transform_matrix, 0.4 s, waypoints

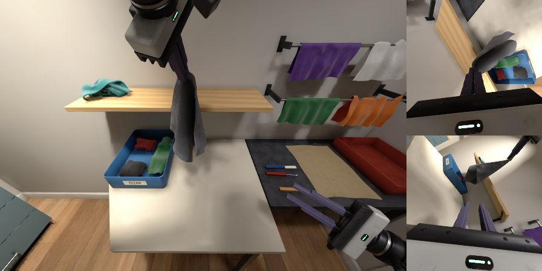R 378 -279 185, 68 74 0, 36 -34 87, 29. L 529 51 487, 67 -8 -74, -67 36 -65, 3. Base. Head 0 38. Camera 156 0 577, 79 0 -61, 0 -100 0
right matrix: -0.640 0.363 0.677 0.378 0.586 -0.339 0.736 -0.279 0.497 0.868 0.004 0.185; gripper: 0.029
left matrix: -0.321 -0.669 0.671 0.529 -0.928 0.363 -0.082 0.051 -0.189 -0.649 -0.737 0.487; gripper: 0.003
base: 0.000 0.000 0.000
head: -0.002 0.659

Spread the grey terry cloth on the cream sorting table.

right matrix: -0.640 0.363 0.677 0.377 0.586 -0.340 0.736 -0.279 0.497 0.868 0.004 0.185
left matrix: -0.420 -0.587 0.693 0.531 -0.829 0.559 -0.029 0.050 -0.370 -0.586 -0.721 0.488; gripper: 0.001
